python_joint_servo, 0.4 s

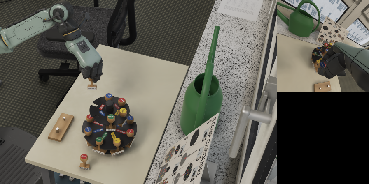R joints -33 -3 122 -28 -94 44, 478 166 934, 0 2 -100, 95 -32 -1, 11, tips 20 35 149, 21 75 150, 8 54 76, -14 51 67. Torso joints 725. Camera 1156 -827 2032, -31 64 -70, 88 47 4
arm.servo_j([-0.583, -0.056, 2.138, -0.481, -1.636, 0.767])
arm.gripper.move(0.011)
arm.move_thumb(0.020, 0.035, 0.149)
arm.move_index(0.021, 0.075, 0.150)
arm.move_middle(0.008, 0.054, 0.076)
arm.move_ring(-0.014, 0.051, 0.067)
torso.move(0.725)

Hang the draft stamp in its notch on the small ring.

arm.servo_j([-0.490, 0.021, 2.047, -0.642, -1.819, 1.072])
arm.gripper.move(0.000)
arm.move_thumb(0.021, 0.044, 0.146)
arm.move_index(0.022, 0.066, 0.148)
arm.move_middle(0.008, 0.053, 0.076)
arm.move_ring(-0.013, 0.050, 0.068)
